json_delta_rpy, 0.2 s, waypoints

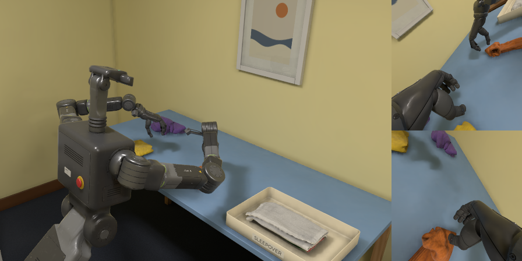R 615 -12 854, -6 -5 -100, 77 63 -8, 37, tips 15 21 124, 21 73 125, 4 73 126, -12 74 121, -28 75 109. L 524 270 922, 15 -9 -98, -83 52 -18, 44, tips 15 -17 124, 21 -76 125, 4 -76 125, -13 -76 121, -28 -79 110. Base. Camera -576 -1152 1721, 64 66 -40, 73 -69 3

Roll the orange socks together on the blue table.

{"right": {"position": {"x": 0.2, "y": 0.3, "z": -16.1}, "rotation": {"roll": -2.2, "pitch": 2.8, "yaw": 0.4}, "thumb": {"thumb_x": 0.2, "thumb_y": -0.1, "thumb_z": 0.0}, "index": {"index_x": 0.0, "index_y": 0.1, "index_z": 0.0}, "middle": {"middle_x": 0.0, "middle_y": 0.1, "middle_z": 0.0}, "ring": {"ring_x": 0.0, "ring_y": 0.1, "ring_z": 0.0}, "little": {"little_x": 0.0, "little_y": 0.2, "little_z": 0.0}}, "left": {"position": {"x": 0.2, "y": 0.2, "z": -0.2}, "thumb": {"thumb_x": 0.1, "thumb_y": 0.5, "thumb_z": -0.1}, "index": {"index_x": 0.0, "index_y": -0.2, "index_z": 0.0}, "middle": {"middle_x": 0.0, "middle_y": 0.4, "middle_z": -0.2}, "ring": {"ring_x": 0.0, "ring_y": -0.1, "ring_z": 0.0}, "little": {"little_x": 0.1, "little_y": -0.1, "little_z": 0.0}}, "base": {"forward": 0.1, "left": 0.0, "turn_left": 0.0}}
